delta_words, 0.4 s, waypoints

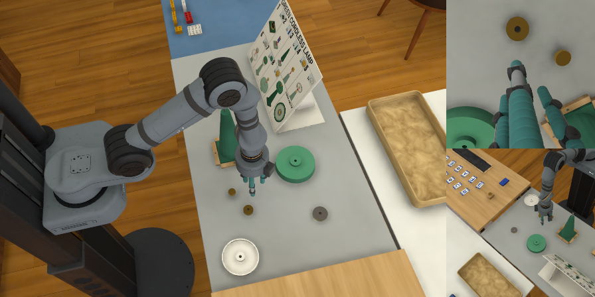R -13 1190 593, 0 100 0, -92 0 -39, 49. Camera 1244, -8 85 52, 100 10 0

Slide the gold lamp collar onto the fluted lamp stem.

R left 20 down 24 near 68 ccw 1
